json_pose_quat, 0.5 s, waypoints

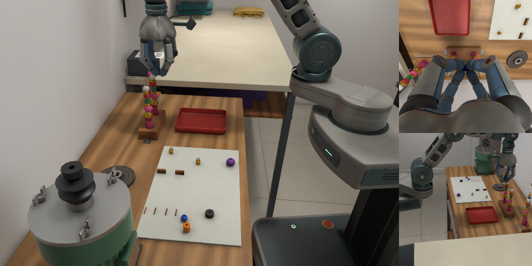R 607 -193 214, -1 1 -100, 82 58 0, 11, tips 0 -16 157, 15 0 157, 0 15 157, -15 0 158. Base. Camera 571 719 555, -8 -84 -53, -100 9 1
{"arm": {"position": [0.607, -0.193, 0.214], "rotation": [0.003, -0.461, -0.888, -0.001], "gripper": 0.011, "thumb": [0.000, -0.016, 0.157], "index": [0.015, 0.000, 0.157], "middle": [0.000, 0.015, 0.157], "ring": [-0.015, 0.000, 0.158]}, "base": [0.000, 0.000, 0.000]}

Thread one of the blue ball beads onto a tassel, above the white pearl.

{"arm": {"position": [0.632, -0.250, 0.225], "rotation": [0.001, -0.461, -0.887, 0.000], "gripper": 0.000, "thumb": [0.000, -0.014, 0.157], "index": [0.011, 0.000, 0.155], "middle": [0.000, 0.011, 0.156], "ring": [-0.012, 0.000, 0.155]}}
